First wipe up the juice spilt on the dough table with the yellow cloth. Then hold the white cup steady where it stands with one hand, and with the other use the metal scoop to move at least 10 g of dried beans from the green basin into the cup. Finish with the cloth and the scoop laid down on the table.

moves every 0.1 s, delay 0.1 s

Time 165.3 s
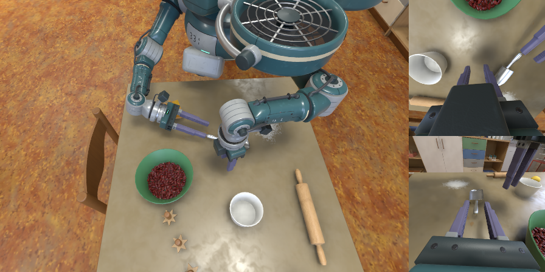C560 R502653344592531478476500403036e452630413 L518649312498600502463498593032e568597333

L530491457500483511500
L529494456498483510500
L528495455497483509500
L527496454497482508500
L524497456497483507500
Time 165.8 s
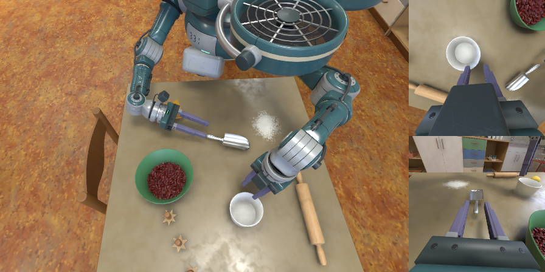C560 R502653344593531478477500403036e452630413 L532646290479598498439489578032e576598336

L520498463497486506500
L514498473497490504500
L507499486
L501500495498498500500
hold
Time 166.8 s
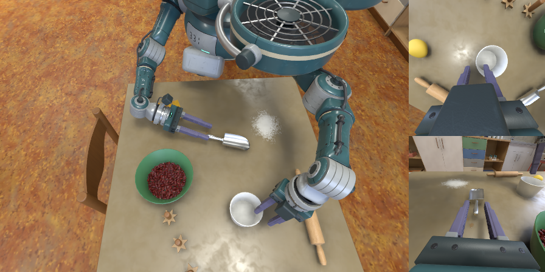C560 R506656344593531478477500403036e454630412 L537650275473596490427486567032e571599334

R508517498 L495517498
R505514499 L496515498
R503509499 L497510499
hold
hold
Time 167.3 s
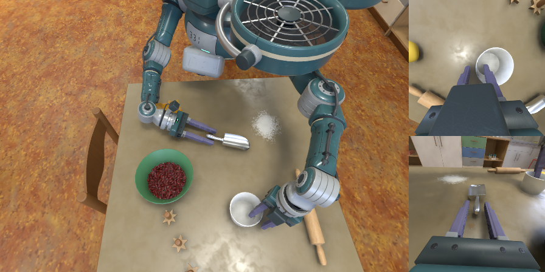C560 R509663343592530477476500403036e459632411 L535657275473596491427486567032e568601333

R499500500500500501464 L500500500499500500468
hold
R500500500
hold
hold
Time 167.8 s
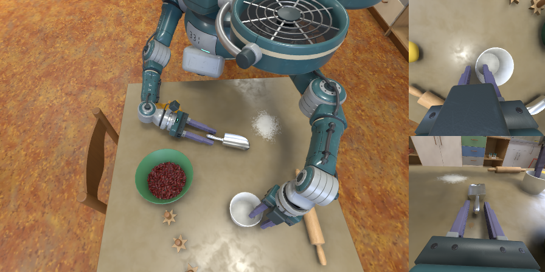C560 R509663343592531477476499403029e459631411 L535657275473596490427487567024e569601333

hold
hold
hold
hold
hold
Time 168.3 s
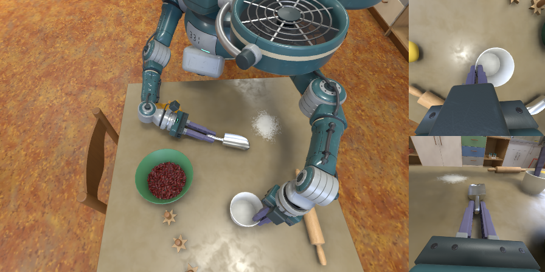C560 R509663343592531477476499403015e459631411 L535657275473596490427487567005e569601333

hold
Re504505500
hold
Re508507500
hold
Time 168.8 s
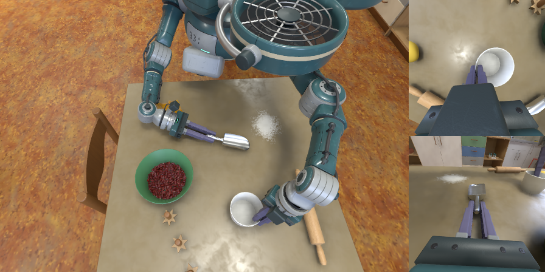C560 R509663343592531477476499403014e460633411 L535657275473596490427487567005e569601333

Re510505499
hold
R500491500e505505501
R498477500
R493467499498502504500
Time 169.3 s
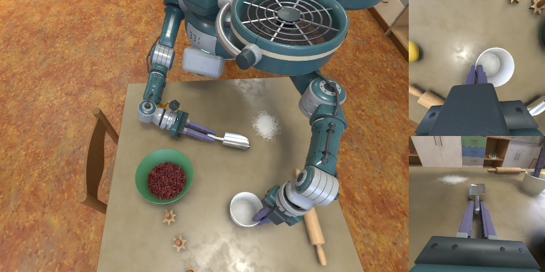C560 R509660343592531477476499403014e463635411 L535657275473596490427487567005e569601333

R485466499494504510500
R480470499491506514500
R479476499490506515500 L500500500
R479480497491506516500
R478481495491505517500
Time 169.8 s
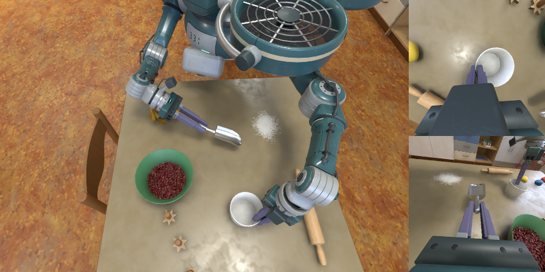C560 R501646342581547465469483406014e456637415 L535657275473596490427487567005e569602333

R477481493491505517500
R477482491491505517500
R476482489492505518500
R475483487493504518500e493480493
R475483486493504518500
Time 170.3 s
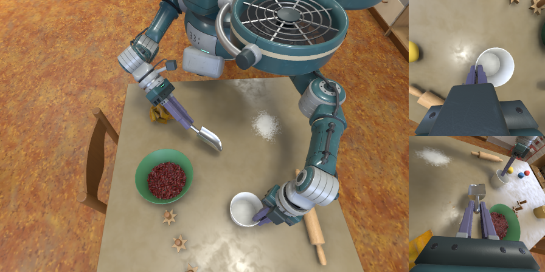C560 R489637339560563451470461413014e448629415 L535657275473596490427487567005e569602333

R474483484493504519500
R473483482494504519500
R473484480495504519500
R472485477495504519500
R471485475495504520500
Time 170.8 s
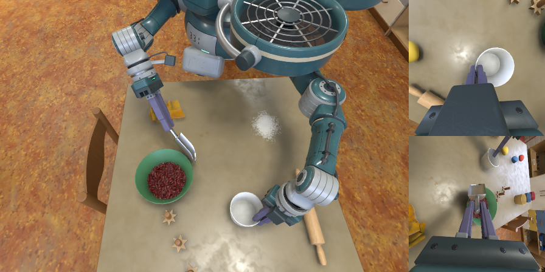C560 R475629330534574442480446418014e446617411 L535657275473596490427487567005e569602333

R470486474496503520500
R470486473497503520500
R473488474497503517500
R478490478497503514500
R486494486498502510500
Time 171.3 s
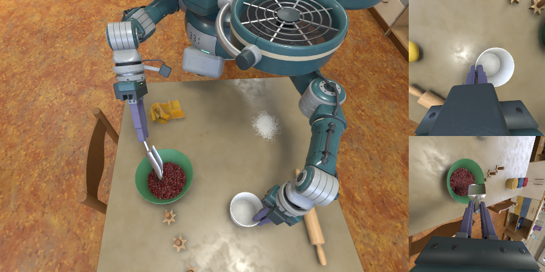C560 R460622318506578438495438421014e451601405 L535657275473596490427487567005e569602333

R493498494
hold
hold
hold
R500506499498496503500
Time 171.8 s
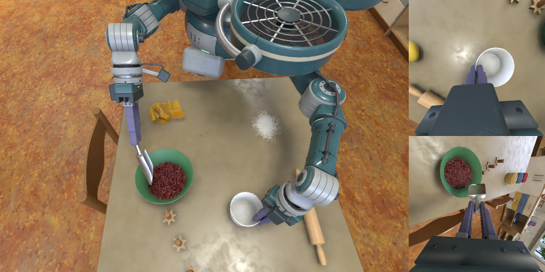C560 R457621316500578437498437422014e454597404 L535657275473596490427487567005e569602333

R499512499496492506500
R497519499495488509500
R497522499494486511500
R497523498494486511500e488526509
R497522499494487510500e490525508
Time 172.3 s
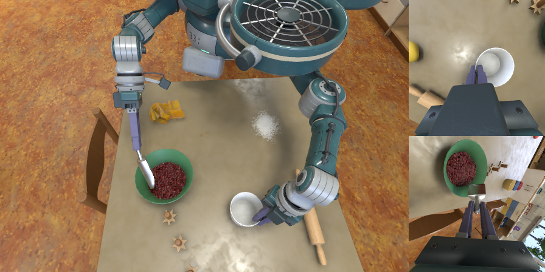C560 R456629315500573432520433429014e449605407 L535657275473596490427487567005e569602333

R498518499495490508500
R499515501496493506500
R502513501498495504500
R503512502498496503500
R505511503498497502500
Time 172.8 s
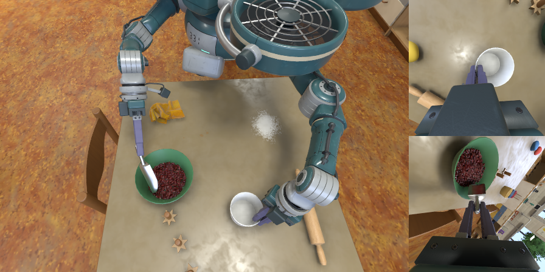C560 R456637315502569427538432437014e446614410 L535657275473596490427487567005e569602333

R506510504499497501500
R509507506
R511504507501500500500
R512502507
R512501507501501499500
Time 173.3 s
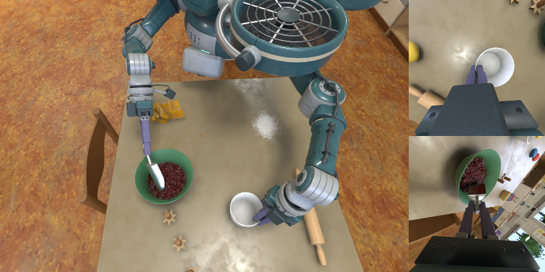C560 R460640318503567426541432439015e444618412 L535657275473596490427487567005e569602333

R513501507501501499500
R513501507501501499500
R514500507
R514500507501501499500
R514500506501501499500
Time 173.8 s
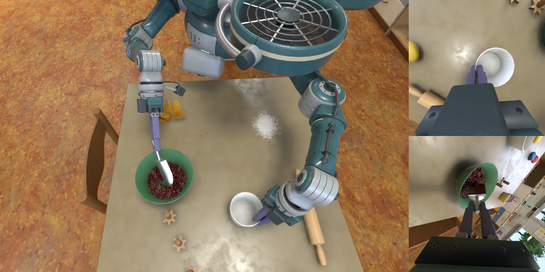C560 R466640321502568427539432438015e445620413 L535657275473596490427487567005e569602333

R513501506501501498500
R509500505502504496500
R505500503504507493500
R502499500505511490500
R500499499506512489500
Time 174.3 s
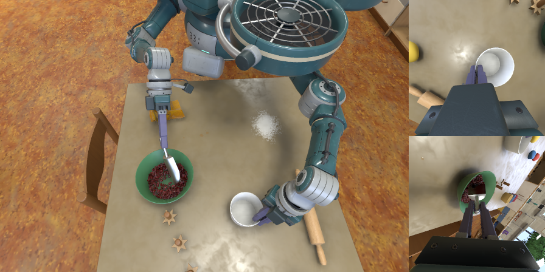C560 R471641323501571429529432433015e447620411 L535657275473596490427487567005e569602333

R500499500504509492500
hold
hold
hold
hold
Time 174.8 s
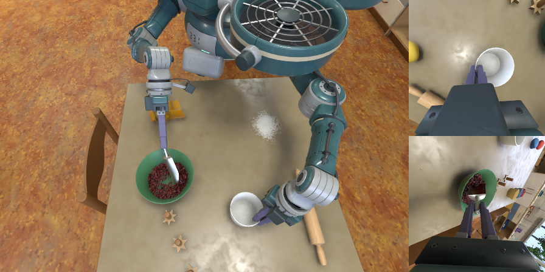C560 R471640323501573432516433428015e449619410 L535657275473596490427487567005e569602333

R500499500502505495500
R499499500505511490500
R499499500506515488500
R499499500506515487500e511498494
R499499501505515487500
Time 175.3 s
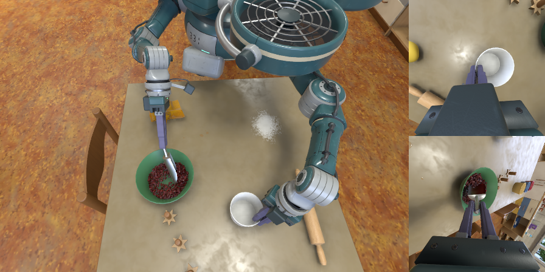C560 R470640323500577436496436423015e451618408 L535657275473596490427487567005e569602333

R498501502504514486500
R496502503502513485500 L500500500
R495503504501512483500
R495503505501512483500
R495503505501512484500
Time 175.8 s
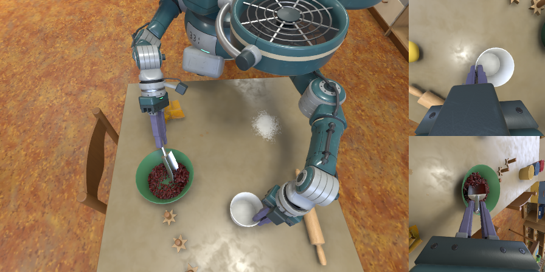C560 R469641324507579439462445425015e452619408 L535657275473596490427487567005e569601333

R496503505501512484500
R496504506501512484500
R497504506500512483500
R497504506500512483500
R495502505499510482500
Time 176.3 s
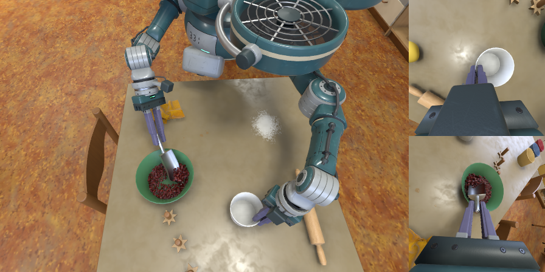C560 R467643327516576437434461436015e450625412 L535657275473596490427487567005e569601333

R493500505497507482500
R493500505496506481500
R493500505496507481500
R494500505496507481500e502521514
R496500504495506481500
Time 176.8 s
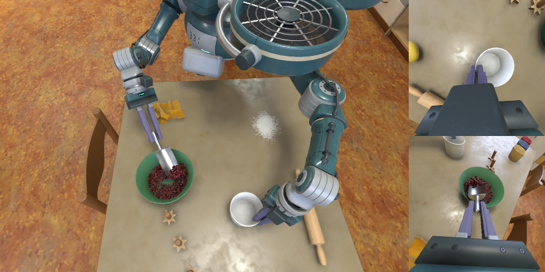C560 R464643330530564429416482448015e448634418 L535657275473596490427487567005e569601333

R495497503495505481500
R493493501495504482500
R492492500495503484500
R495494500496502488500
R498496500497501493500
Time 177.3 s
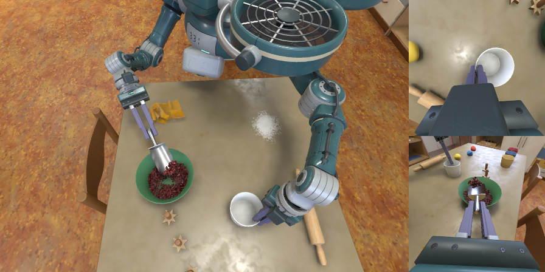C560 R461641331541546421411504455015e450641424 L535657275473596490427487567005e569602333

hold
R500499499
hold
hold
R500500500
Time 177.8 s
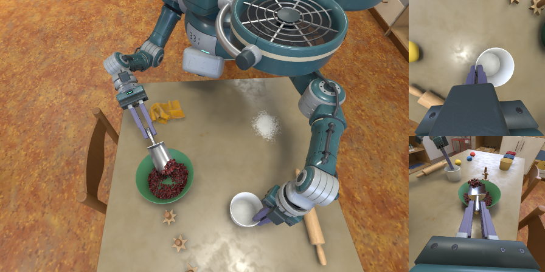C560 R461640331543543420411506455015e450642425 L535657275473596490427487567005e569602333

hold
hold
hold
hold
hold
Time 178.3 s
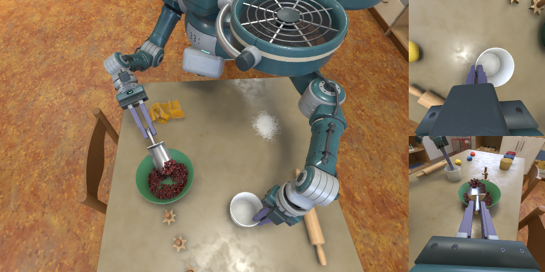C560 R461640331543543420411506455015e450642425 L535657275473596490427487567005e569602333

hold
hold
R512500494
R524501487499499500500
R533501482498499501500
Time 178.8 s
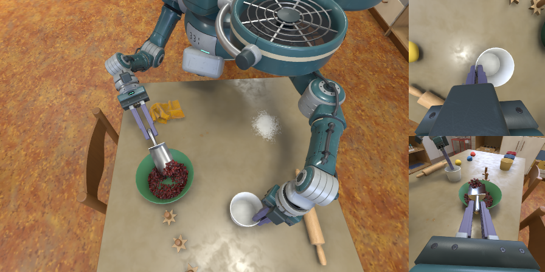C560 R463640330543543420411506455015e450642424 L535657275473596490427487567005e569602333

R535502480498499501500
R536502480498499501500e522498487
R536502481498499501500
R536501481497499501500e515495488
R536501481e507491489
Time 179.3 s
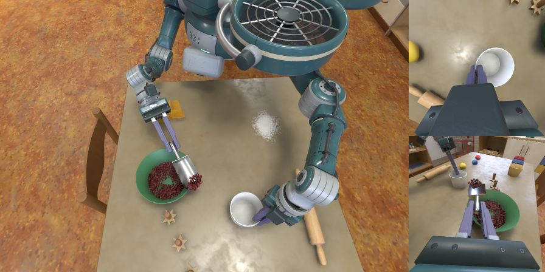C560 R481641319544541420412503453015e460641417 L535657275473596490427487567005e569601333

R535501481498499500500e504488488
R534501481498498500500e505485487
R532502482498498501500e506484486
R531501483498499501500e507483486
R529500484497499502500e509482486
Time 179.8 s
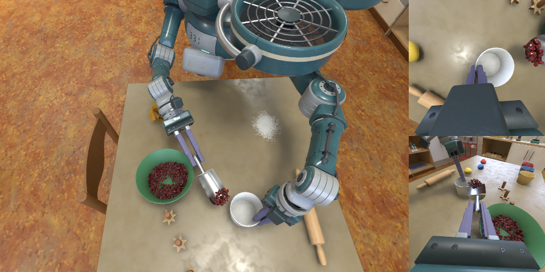C560 R498642309545539420413500451015e463635411 L535657275473596490427487567005e569602333

R525499486497499505500e511482487
R515497490496498511500e506482489
R506495494496497516500e499481492
R500493497495497518500e494481493
R500493499495497519500
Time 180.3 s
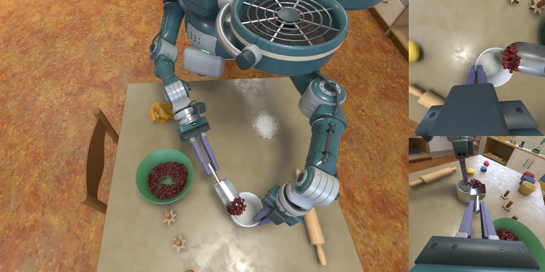C560 R506641303541542419416482449015e466626405 L535657275473596490427487567005e569602333

R501493499495497519500
R502493499495497519500e498482495
R502494498494496519500
R500495497494494519500
R500496497494492517500
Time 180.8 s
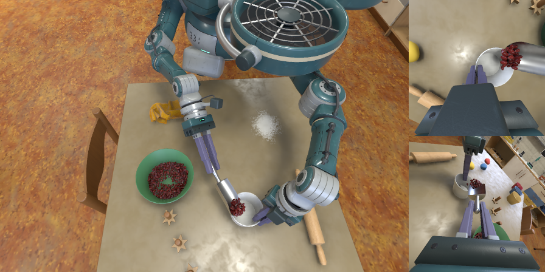C560 R506638303530547417430452447015e464617402 L535657275473596490427487567005e569601333

R500496497493492517500
R501496497493491517500
R501497496493491517500
R501497496492491516500
R502498497491491516500
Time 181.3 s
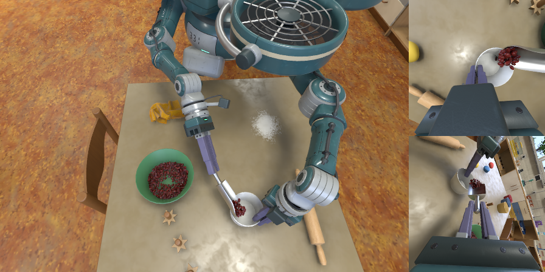C560 R507636301528548417457429445015e466613401 L535657275473596490427487567005e569602333

R501499498491490515500
R501500498491491514500
R500500499494494509500
hold
hold
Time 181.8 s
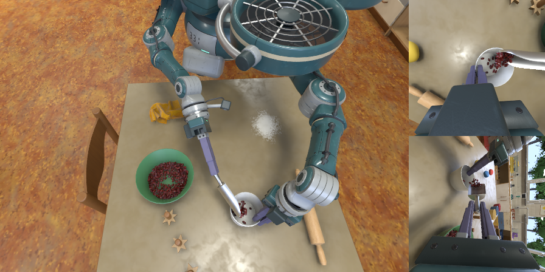C560 R507636300529544415482415450014e465612401 L535657275473596490427487567005e569602333

hold
hold
R500500499495496506500
R501500499491492511500
R501500499489490514500
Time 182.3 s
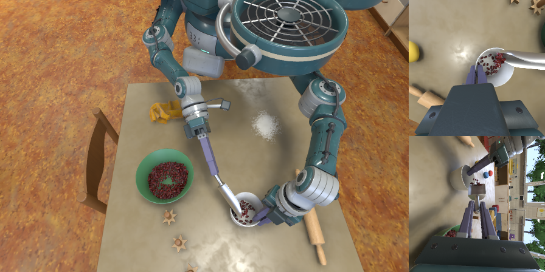C560 R507636300530542414488413453014e465612401 L535657275473596490427487567005e569602333

R502500499490490514500
R503500500489491514500
R503500501487492514500
R503501503486493514500
R503501504486493513500
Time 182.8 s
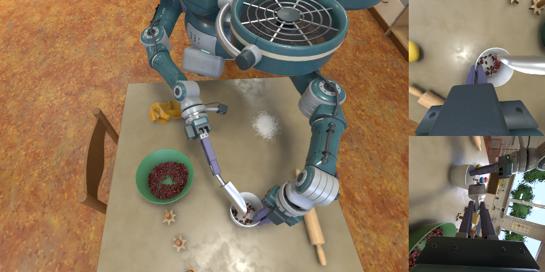C560 R508636300534533412517406471014e462613402 L535657275473596490427487567005e569602333

R503501504486493512500
R503501504485493512500
R503501504485494513500e499523507
R503502503486494512500e501522508
R502502503488495511500
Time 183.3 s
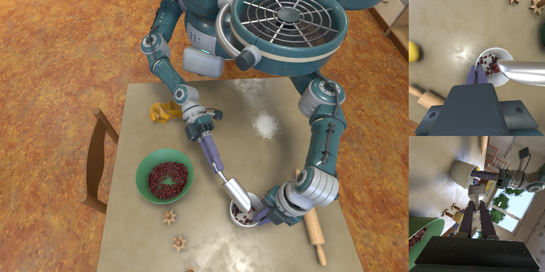C560 R510636302538520410541409497014e460621405 L535657275473596490427487567005e569602333

R501501502490496508500
R500500501494498505500
R500500500498499501500
R500500499503501497500
R499499498507503493500
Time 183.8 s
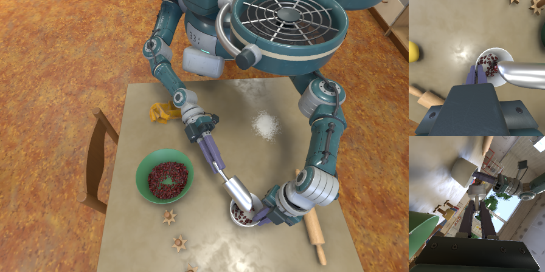C560 R510637303541514410549414509014e461626406 L535657275473596490427487567005e569602333

R498498497511505491500
R498497496513506489500
R498498496514506488500
R497499496515506487500
R497499496515506487500
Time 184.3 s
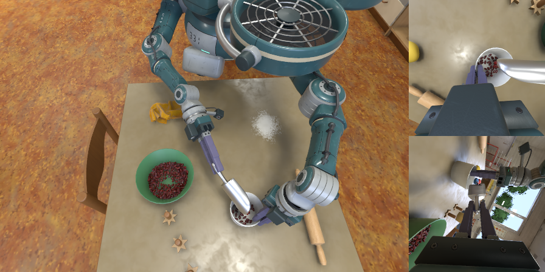C560 R509636301536525410533406487014e461621404 L535657275473596490427487567005e569602333

R497499496515507487500
R497499497514507487500
R498500498513507487500
R497500499511508487500
R498500500510509487500
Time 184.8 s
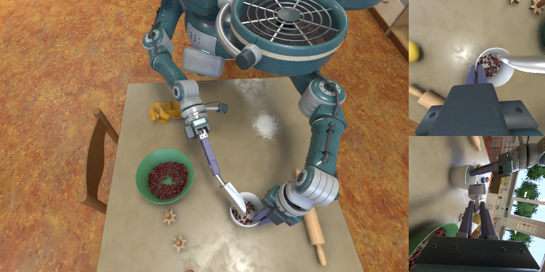C560 R508636300533538414507408462014e464615402 L535657275473596490427487567005e569602333

R499499501508509488500
R499499501507507490500
hold
hold
hold
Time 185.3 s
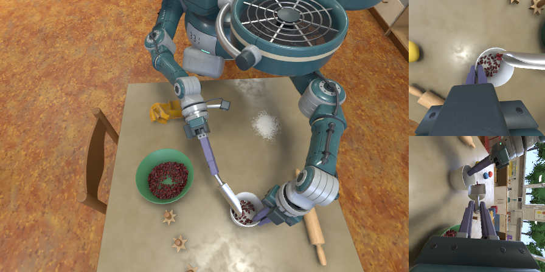C560 R507635300530542414488413453014e465615401 L535657275473596490427487567005e569602333

hold
hold
hold
hold
hold
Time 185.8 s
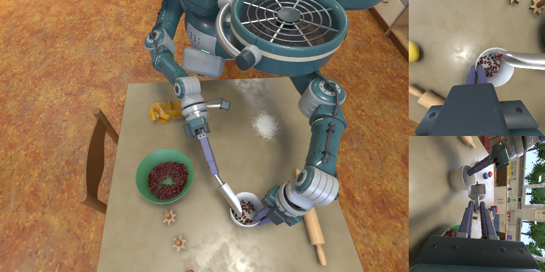C560 R507635300530542414488413453014e465615401 L535657275473596490427487567005e569602333

hold
hold
hold
hold
hold
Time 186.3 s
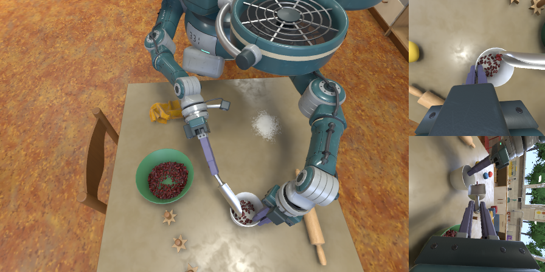C560 R507635300530542414488413453014e465615401 L535657275473596490427487567005e569602333

hold
hold
hold
hold
hold
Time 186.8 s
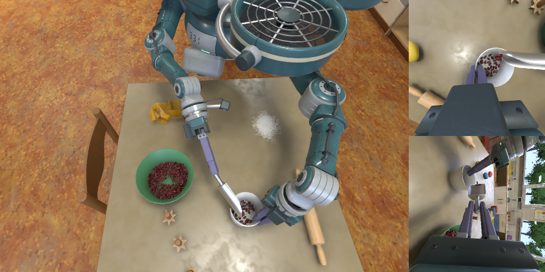C560 R507635300530542414488413453014e465615401 L535657275473596490427487567005e569602333

hold
hold
hold
hold
hold
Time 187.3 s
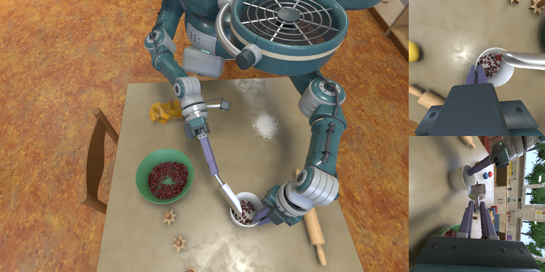C560 R507635300530542414488413453014e465615401 L535657275473596490427487567005e569602333

hold
hold
hold
hold
hold
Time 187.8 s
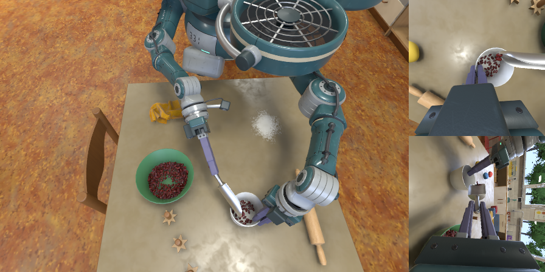C560 R507635300530542414488413453014e465615401 L535657275473596490427487567005e569602333

hold
hold
hold
hold
hold
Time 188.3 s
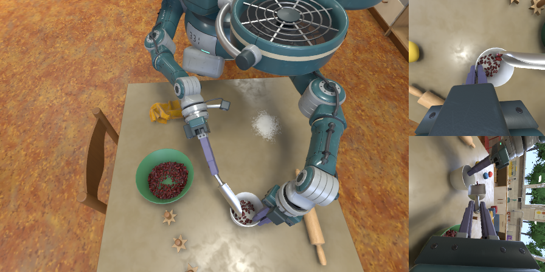C560 R507635300530542414488413453014e465615401 L535657275473596490427487567005e569602333

hold
hold
hold
hold
hold
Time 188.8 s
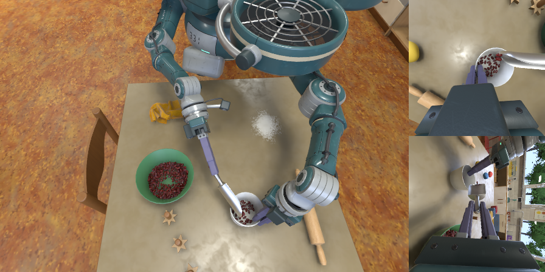C560 R507635300530542414488413453014e465615401 L535657275473596490427487567005e569602333

hold
hold
hold
hold
hold
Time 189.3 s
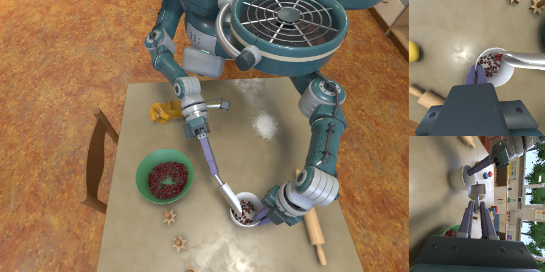C560 R507635300530542414488413453014e465615401 L535657275473596490427487567005e569602333

hold
hold
hold
hold
hold
